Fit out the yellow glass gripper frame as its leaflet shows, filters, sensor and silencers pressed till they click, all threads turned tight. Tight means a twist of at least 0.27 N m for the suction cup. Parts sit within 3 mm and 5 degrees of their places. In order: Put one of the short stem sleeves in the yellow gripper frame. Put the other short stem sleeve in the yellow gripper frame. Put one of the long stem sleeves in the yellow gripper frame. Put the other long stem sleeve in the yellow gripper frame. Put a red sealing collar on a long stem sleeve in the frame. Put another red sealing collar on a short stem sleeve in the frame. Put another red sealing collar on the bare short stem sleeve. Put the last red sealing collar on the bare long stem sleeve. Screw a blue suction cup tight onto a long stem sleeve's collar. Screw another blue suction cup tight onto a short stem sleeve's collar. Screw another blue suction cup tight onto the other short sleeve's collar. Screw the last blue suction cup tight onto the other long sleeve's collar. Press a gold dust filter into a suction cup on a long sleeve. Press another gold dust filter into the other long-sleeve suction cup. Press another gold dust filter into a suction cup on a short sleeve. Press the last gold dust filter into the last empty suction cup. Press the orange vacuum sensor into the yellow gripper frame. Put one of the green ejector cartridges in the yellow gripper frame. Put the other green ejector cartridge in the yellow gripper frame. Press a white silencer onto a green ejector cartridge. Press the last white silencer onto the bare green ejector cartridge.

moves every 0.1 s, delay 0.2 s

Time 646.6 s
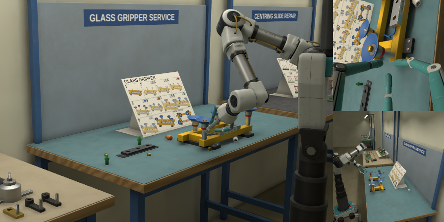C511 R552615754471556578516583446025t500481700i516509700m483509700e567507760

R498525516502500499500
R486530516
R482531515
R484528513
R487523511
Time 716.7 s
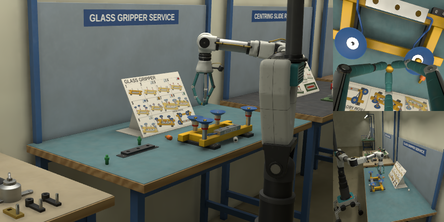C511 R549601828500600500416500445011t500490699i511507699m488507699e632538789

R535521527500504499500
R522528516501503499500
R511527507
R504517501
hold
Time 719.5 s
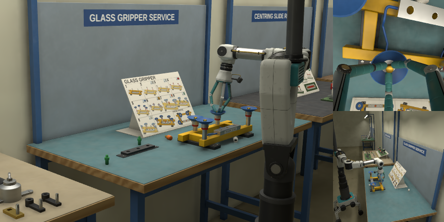C511 R567615843486599492413483453011t500490699i511507699m488507699e645543785

Rt500499500i499500500m500500501
Ri501500500m499500500
Rt500498500i501501500m499501500
Rt500497500i502501500m498501499
Rt500496500i502502499m498502499
Rt500495501i502502500
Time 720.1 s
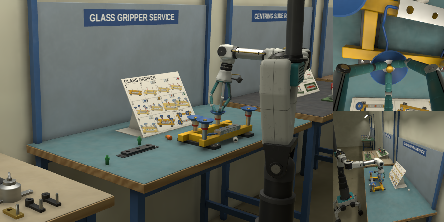C511 R567615843486599492413483453014t500489699i512507700m487508700e645543785

Rt500496501
R501495498501500499500t500496500
R500488498502500497500t500496501
R498485497504500494500t500502501i496497500m503498501
R495487495507500489500t500503501
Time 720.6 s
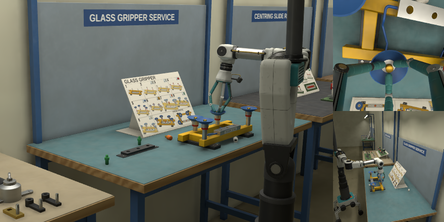C511 R567615843486599492413484453020t500485699i515509699m485510699e645543785

R495492495507500488500t500504500i496497500m503497500
R496496496505500491500t500505500i496497500m504497500
R499500498t500505500i496497500m505497500
R501503499t500505500i496497500
R501505498t500505500i495498500m505497500
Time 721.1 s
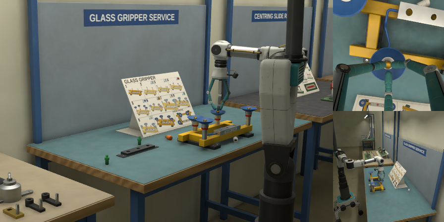C511 R566611843499600499412499452011t500488699i510506700m488507699e641542786

R500506498t500505500i495498500m505497500
R500507498t500501500i499500500m501499500
R501510499t500507497i491495496m510495496
R501512499
hold
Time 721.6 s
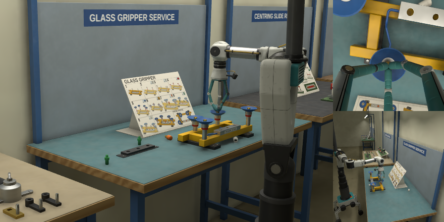C511 R566613843500600500412500452002t500493700i506503700m493504700e640542787

hold
hold
R501501499
R499491498
R491481493499498500500
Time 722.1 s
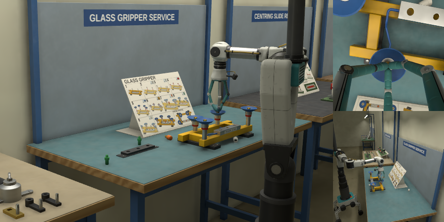C511 R566613843499600501412500452002t500493699i506502699m493503699e640542787

R480473486500496500500i492496497m507496497
R467478476500492500500t500500499i498499498m501499498e481490505
R456489470500489500500t500489500i508505500m491505500
R450499466500486500500t500482501i515509501m485509501
R448503465500484500500t500484501i515509501m486509501
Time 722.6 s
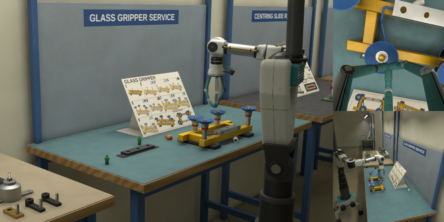C511 R560607840500600500414500448000t500494699i505503699m495503699e637540788

R447504465500482500500
R448504466500481500500
R448504466500481500500t500499500m499500500
R448504466500481501500
R448506466500481501500
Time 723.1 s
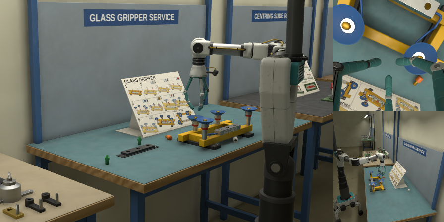C511 R537608826500600500429500429035t500476699i521512699m480512699e623537790

R449511466500482501500
R453520468500484501500
R458529472500486500500
R471538480500490500500
R482542487500494501500e478494497
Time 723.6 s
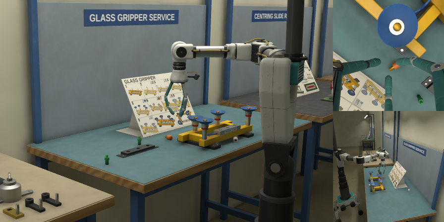C511 R515613812500600500451500413035t500476700i521512699m479512699e605537791

R493539494500497501500
R498528497
R501517498
hold
hold
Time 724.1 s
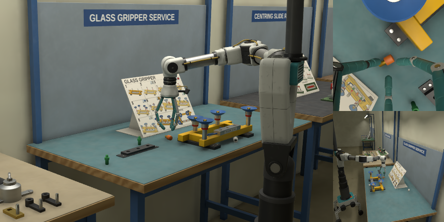C511 R506629807500600500460500408035t500476700i521512699m479512699e595537790

hold
R502507499
R502516499501501500500
R502521499
R501520499
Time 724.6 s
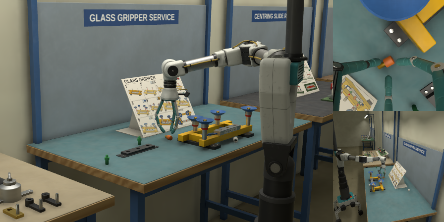C511 R506632807500600500460500408035t500476700i521512699m479512699e595538790

R501513499
R501506498
hold
Rt500503500i498499500m502499500
Rt500505500i496498500m504498500
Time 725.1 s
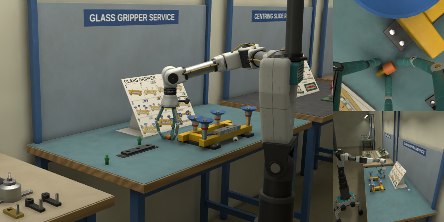C511 R507639807500600500459500409035t500476700i521512699m479512699e594541789

Rt500505500
Rt500505500i497498500m504498500
Rt500505500i497498500m504498500
Rt500505500i497498500m504498500
Rt500499500i501500500m499500500
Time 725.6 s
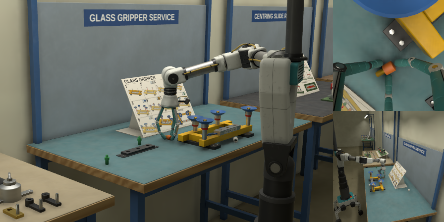C511 R507639807500600500459500409026t500481700i517510699m483510699e594541789

Rt500504498i495497498m505496498
Rt500509497i490494497m511493496
Ri490494497
Ri491495497
Rt500506498i493496498m509493497
